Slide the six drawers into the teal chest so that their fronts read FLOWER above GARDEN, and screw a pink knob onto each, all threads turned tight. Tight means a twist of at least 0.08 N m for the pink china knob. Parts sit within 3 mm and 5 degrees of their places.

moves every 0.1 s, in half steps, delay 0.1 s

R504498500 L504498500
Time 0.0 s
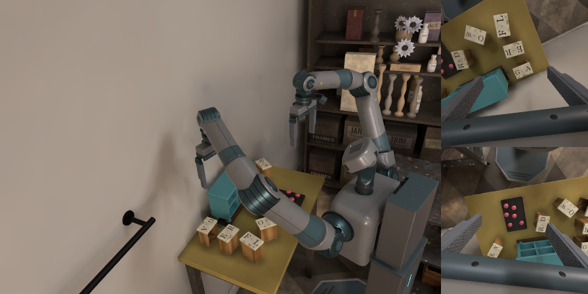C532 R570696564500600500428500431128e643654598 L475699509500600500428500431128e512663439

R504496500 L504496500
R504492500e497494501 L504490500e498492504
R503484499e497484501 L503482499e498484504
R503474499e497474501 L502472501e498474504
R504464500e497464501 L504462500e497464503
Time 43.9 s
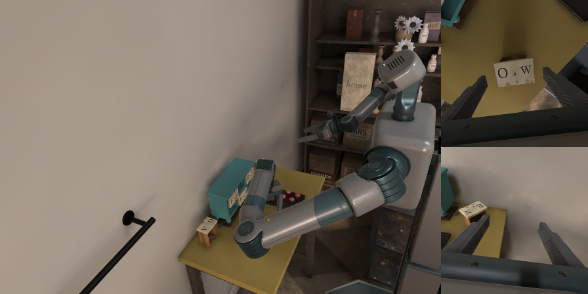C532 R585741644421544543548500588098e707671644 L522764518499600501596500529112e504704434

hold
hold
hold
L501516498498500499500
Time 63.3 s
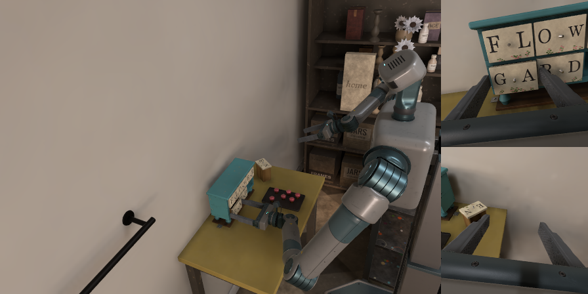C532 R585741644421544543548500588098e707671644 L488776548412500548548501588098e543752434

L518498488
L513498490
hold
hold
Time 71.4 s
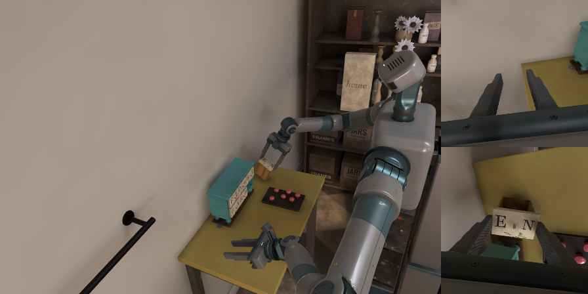C532 R538770624450586513568548445087e656723637 L481741456421543544549500587048e545671352

R538500433574440541500
R535500430577446538500
R529498428580452533500
R524496426583458530500
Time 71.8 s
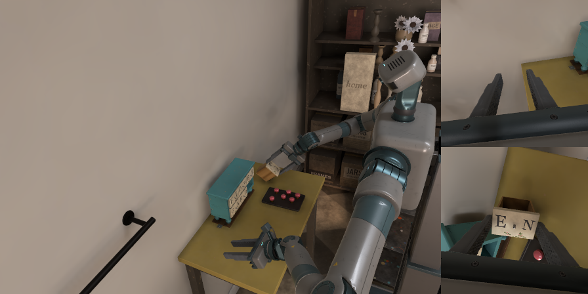C532 R544771612425562525564577501087e670728633 L481741456421543544549500587048e545672352

R517496421587464525500
R512498417591470520500
R502500410597476516500
R493502406601480511500
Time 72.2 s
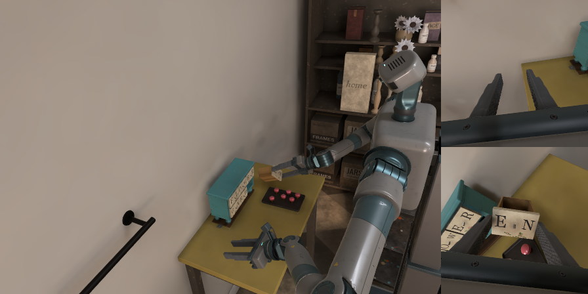C532 R546772601415541534552573544087e674739623 L481741456421543544549500587048e545672352

R476506400605486502500
R461508400604490495500
R444512410593494484500e404562418
R434514428576496477500e397544434
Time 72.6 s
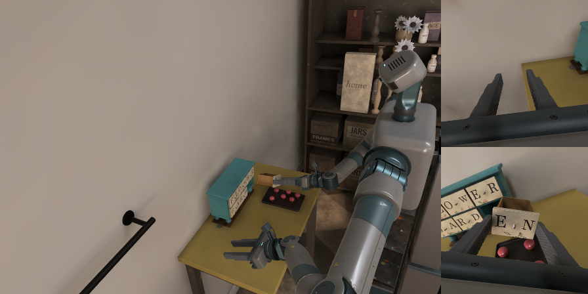C532 R541773585412518543547536581087e664752608 L481741456421543544549500587048e545672353

R439512454555498477500
R452510476535498482500
R468504493520498489500
R480500501511498494500
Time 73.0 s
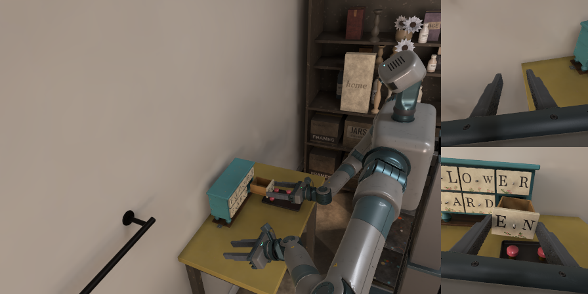C532 R532776577413514548548504587087e652755603 L481741456421544544549500587048e545672353

R490498503
hold
hold
hold
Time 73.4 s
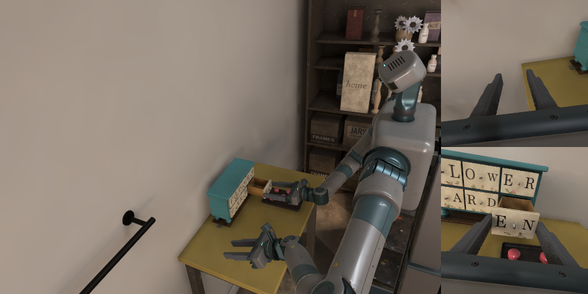C532 R529776578413515547548500588087e650755603 L481741456421543544549500587048e545672352

hold
R501498503
R498498504
R496498505
R491498507
R485498511
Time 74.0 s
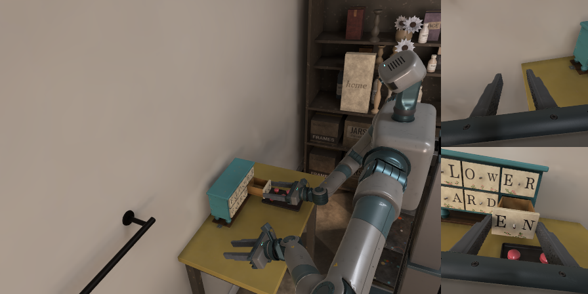C532 R529776578413515547548500588087e650755603 L481741456421543544549500587048e545672352

R477498514
R469496518
R461498521
R454498527
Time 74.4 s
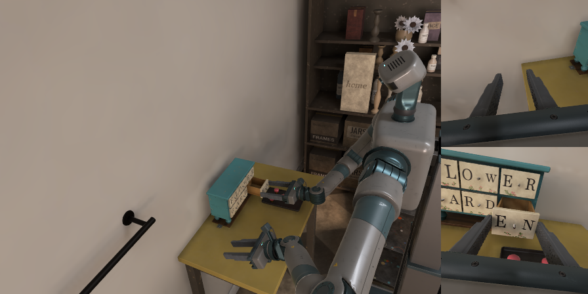C532 R525776580413515547548500588087e647754603 L481741456421543544549500587048e545672352

R449498529
R447498530
R450498527
R460496523
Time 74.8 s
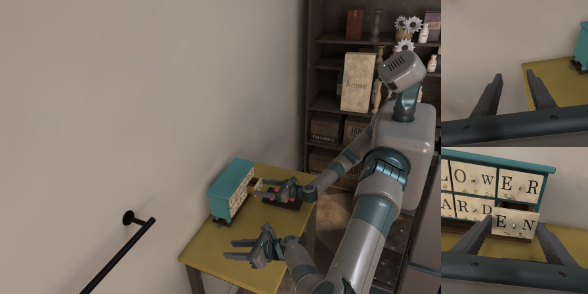C532 R516776585413515547548500588087e641753604 L481741456421543544549500587048e545672352

R471498518e474488506
R482498512
R488498508500500500511
hold
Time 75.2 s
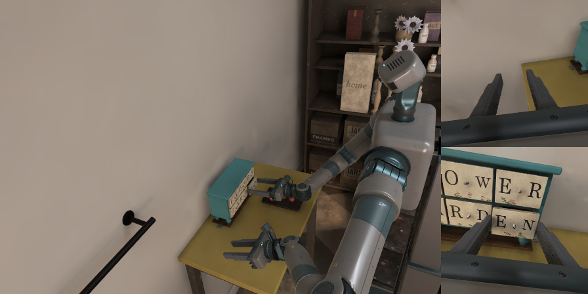C532 R511776588413515547548500588097e638751604 L481741456421543544549500587048e545672352

R499498502
hold
hold
R510498497
R516498493
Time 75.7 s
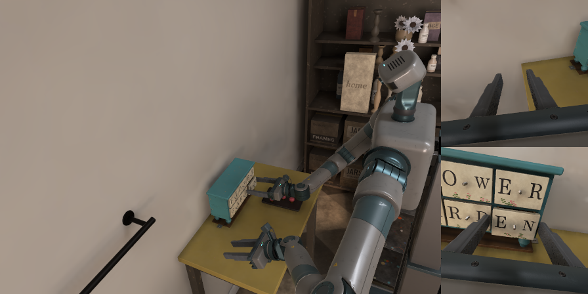C532 R510776588413515547548500588098e637751605 L481741456421543544549500587048e545672352

R516498493
R513498495
hold
hold
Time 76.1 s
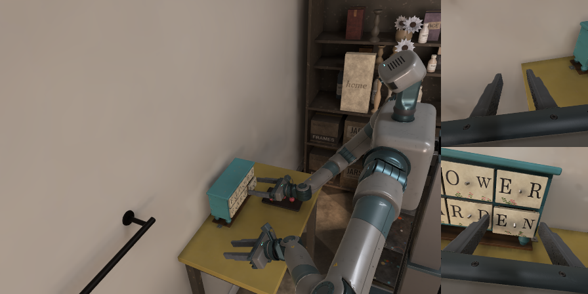C532 R512776587413515547548500588098e639751604 L481741456421543544549500587048e545672352

hold
R504498502500500500460
R504498502500500500460
R504498502500500500460
R502498501499500502482
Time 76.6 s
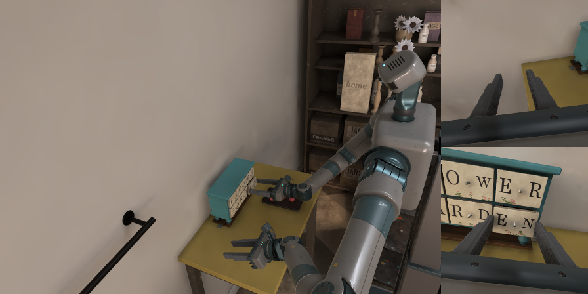C532 R512776587413515547548500588057e639751604 L481741456421543544549500587048e545672352

hold
hold
R499498502
R496498505
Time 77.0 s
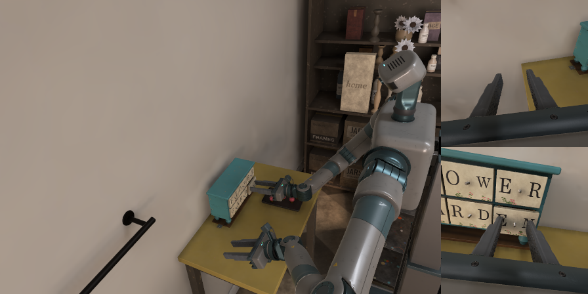C532 R512776587413514547548500588048e639751604 L481741456421543544549500587048e545672352

R493498508
R493498508
R493498506
R494498504
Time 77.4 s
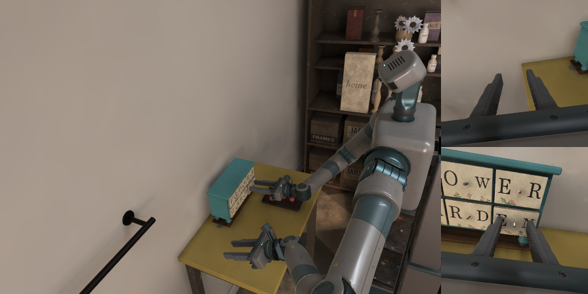C532 R511776588413514547548500588048e638751604 L481741456421543544549500587048e545672352

R494498504
hold
hold
R499498502
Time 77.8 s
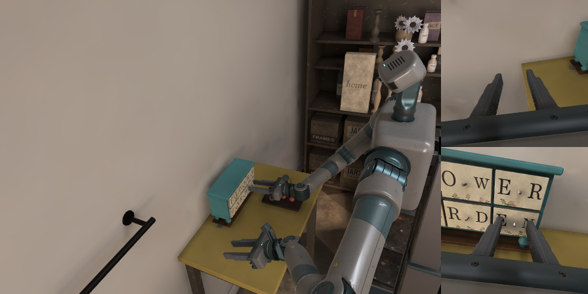C532 R510776588413514547548500588048e637751604 L481741456421543544549500587048e545672352

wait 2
R512500496496498494500
R523504490493498486500
R536508487486494471500
R544514483481492456500
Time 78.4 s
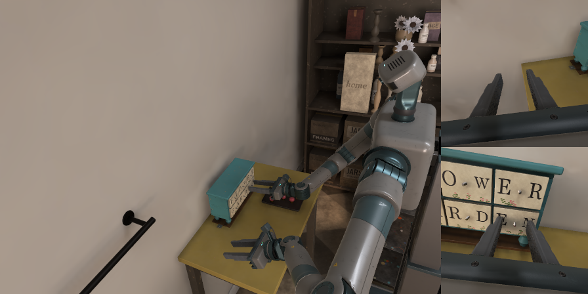C532 R512776587414522546547500588048e639750606 L481741456421543544549500587048e545672352

R544518483479486440500
R542520481479482431500
R544520481480480423500
R550518479479478418500
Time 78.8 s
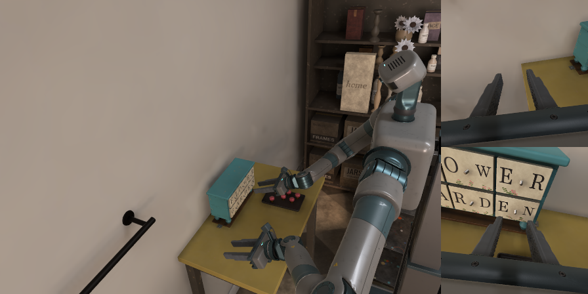C532 R519780585424555535539496592048e636743615 L481741456421543544549500587048e545672352

R555514477479476414500
R563512474478476411500
R565508473475476408500
R564504474475478408500
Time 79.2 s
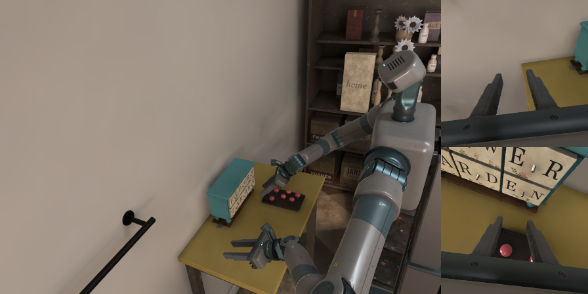C532 R526782581450584521526492596048e624731621 L481741456421543544549500587048e545672352

R554500479476480417500
R541500484476484432500
R526502489481490451500
R516502493487494469500
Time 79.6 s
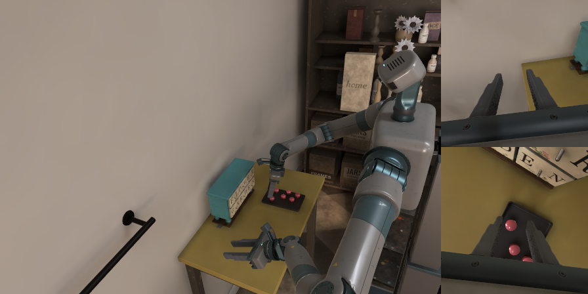C532 R534783578489599505513496599048e611724621 L481741456421543544549500587048e545671352

R510502497492498484500
hold
hold
hold
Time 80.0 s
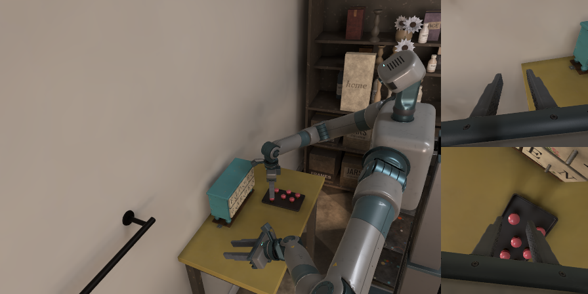C532 R535784577500600500511500599048e609723620 L481741456421543544549500587048e545671352

hold
hold
R502516501
R500534500
R502548501500498500500
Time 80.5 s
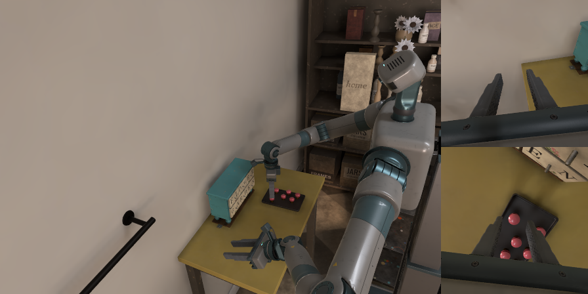C532 R535786577500600500511500599048e609724619 L481741456421543544549500587048e545671352

R502546501
R502536501
R503524499502500501500
R502512501
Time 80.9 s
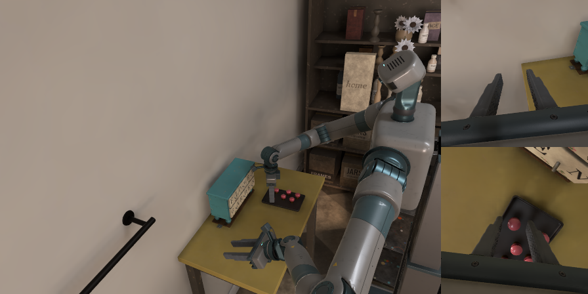C532 R535792577500600500510500599048e610726618 L481741456421543544549500587048e545671352

R502504501500500500472
R502500501500500500500
hold
hold
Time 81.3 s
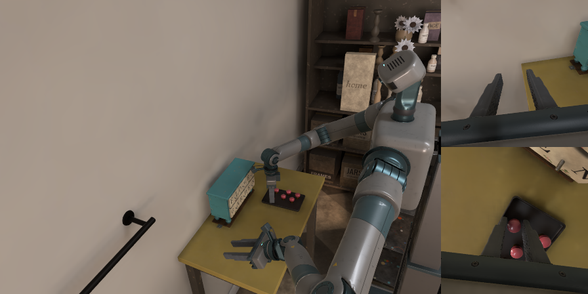C532 R535793577500600500511500599025e610726617 L481741456421543544549500587048e545671352

hold
R501492503503496508494
R497486503507490516500
R491476507515476532500
R483466510524466547500
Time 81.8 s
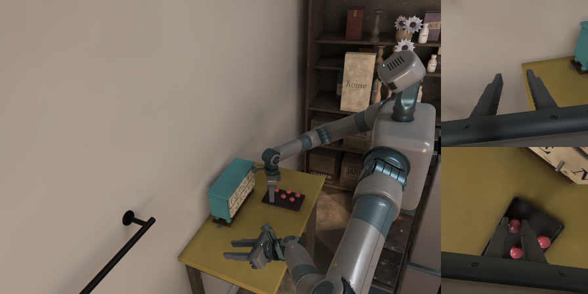C532 R534792578493600504506497600025e612726619 L481741456421543544549500587048e545671352

R473454513534456559500
R466442514542452567500e553498535
R462434513550450568500e550502527
R461428512556454568500
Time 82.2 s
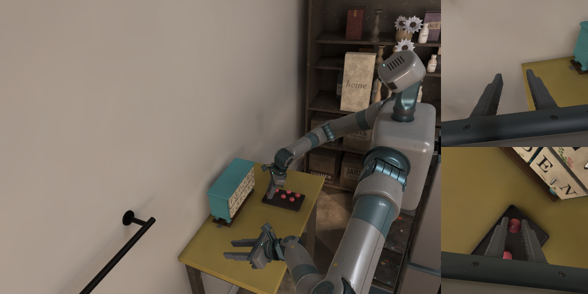C532 R529785580462591517488477597025e620725625 L481741456421543544549500587048e545671352

R459424511564458565500
R460422514569464563500
R462422513578470558500
R467424512581476555500
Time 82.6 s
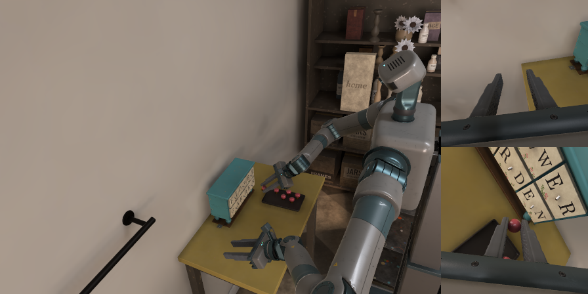C532 R522773582426558534483435574025e624726626 L481741456421543544549500587048e545671352

R471428512584484549500
R476436512581490546500
R481450510573494538500
R486464507563498532500
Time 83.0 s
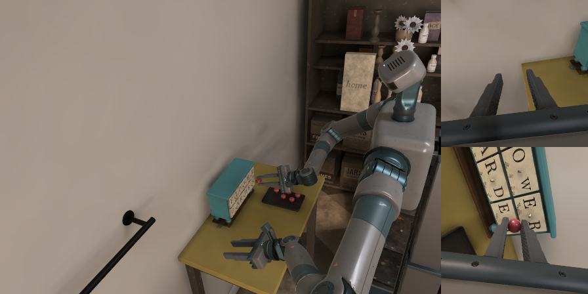C532 R518764584414524545496409541025e622730622 L481741456421543544549500587048e545672352

R490476504545500523500
R493484506531500515500
hold
hold
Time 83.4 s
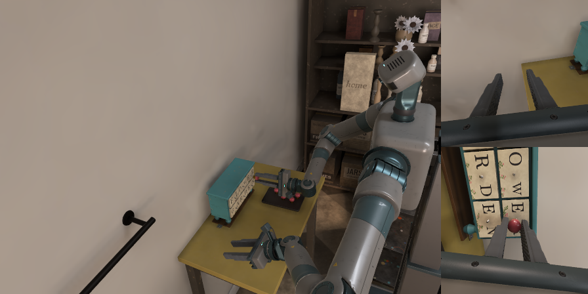C532 R515760585412501548508402516025e620731619 L481741456421543544549500587048e545672352

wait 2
R502498501
R499498502
R496498505
R493498506
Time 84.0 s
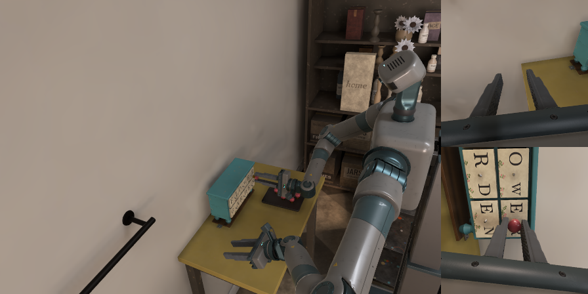C532 R515760585412500548508401515025e620731619 L481741456421543544549500587048e545672352

R491498507
R490498509
R488498508
R491498507
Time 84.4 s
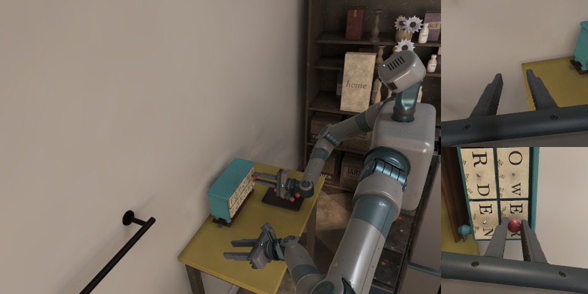C532 R513760586412500548508401515025e619731619 L481741456421543544549500587048e545672352

hold
hold
hold
R501498503458500524500
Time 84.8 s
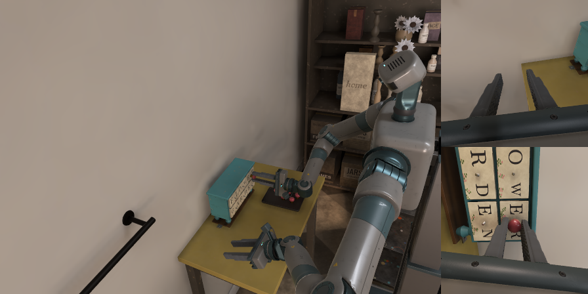C532 R512760587412500548508402515025e619730619 L481741456421543544549500587048e545672352

R499498502414500547500
R501496503378500567500e547546480
R501496503364500574500
R500496504359500574500
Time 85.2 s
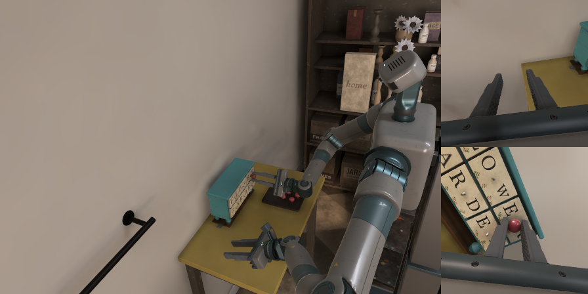C532 R512760587412500548534430562025e625737617 L481741456421543544549500587048e545672352

R500496504359500576500e549546470
R500496504359500576500
R500498504359500576500
R500498504359500576500e543544464
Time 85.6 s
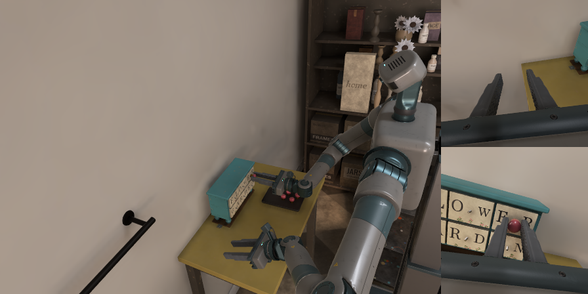C532 R512760587412500548546522586025e633744612 L481741456421543544549500587048e545672352

R500498504359500576500
R500498504359500576500
R500498504359500576500e538540455
R500498504359500576500
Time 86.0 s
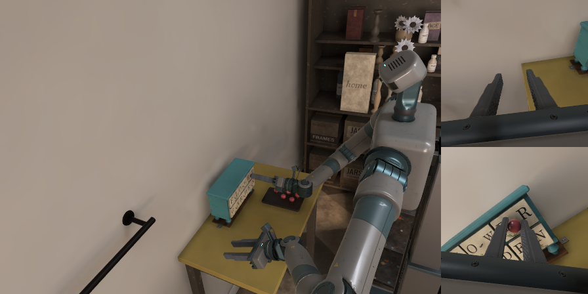C532 R512760587412499548525584548025e640752605 L481741456421543544549500587048e545672352

R500498504359500574500
R498498504359500574500e535538447
R498498504357500575500
R498498504357500575500e531534441
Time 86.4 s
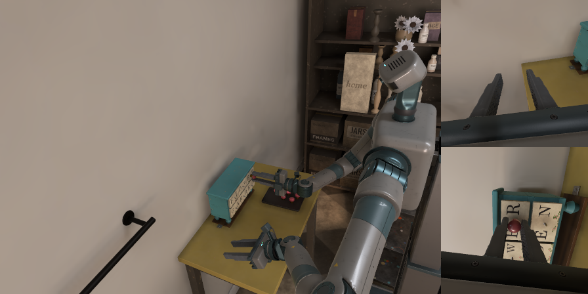C532 R512760587412499548485595473025e646758596 L481741456421543544549500587048e545672353

R498498504365500572500
R498498504403500553500
R500498504451500525512
R499498502520500489500e489494515
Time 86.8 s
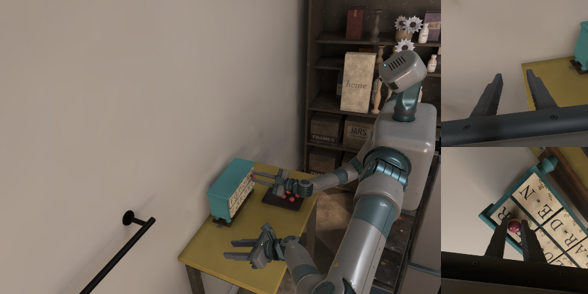C532 R512760588412499548460555427037e650762588 L481741456421543544549500587048e545672353

R501498498578500458500
R503498499618500438500e468470556
R504498500635500430500
R504498500640500427500e462460560
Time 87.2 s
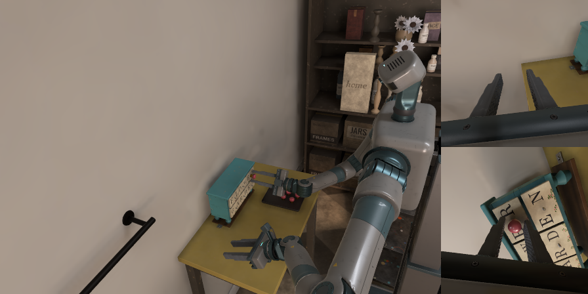C532 R512760587412499548481592466037e646758595 L481741456421543544549500587048e545672353

R504498502641502426500
R504498502641502426500e457458554
R504500502641502424500
R502498501641500424500
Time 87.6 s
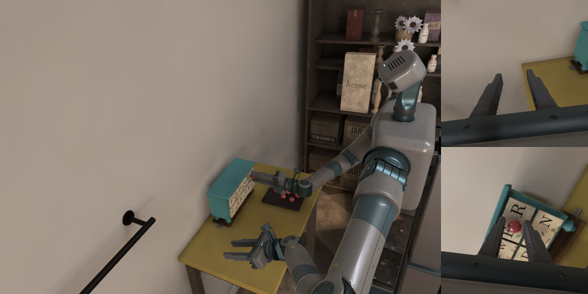C532 R512760587412499548526583549037e640752604 L481741456421543544549500587048e545672353

R502498501641500424500e455456546
R502498501641500426500
R502498501641500426500e451452541
R502498501641500426500
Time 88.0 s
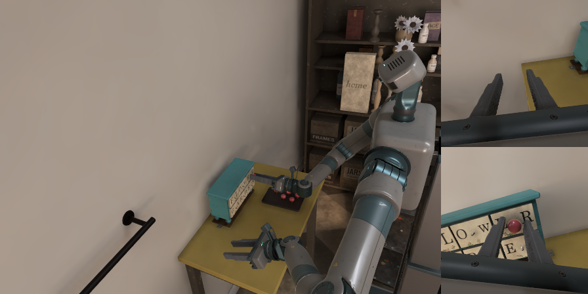C532 R512760587412499548547509588037e634745611 L481741456421543544549500587048e545672352

R503498503643500425500
R503498503643502425500e448450533
R504498502643502425500
R502498501641502426500
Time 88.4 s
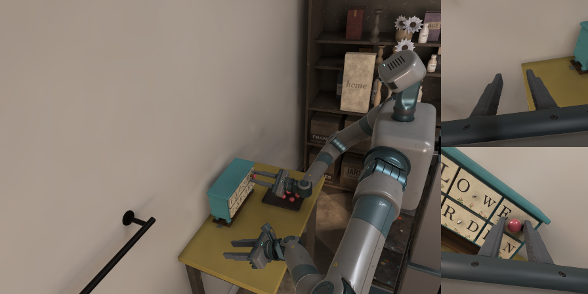C532 R512760587412499548537436567037e626737616 L481741456421543544549500587048e545672352

R502498501633500429500e444448520
R502498501597500447500
R503498503547500474482
R502498501478500511500
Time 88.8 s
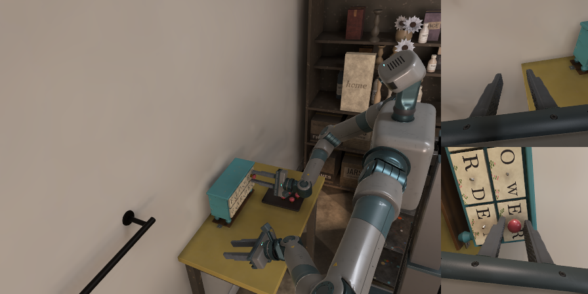C532 R512760587412499548510402518025e619731619 L481741456421543544549500587048e545671352

R501498503421500541500
R501498503382500562500e542544481
R501498503365500570493
R501498503359500574504
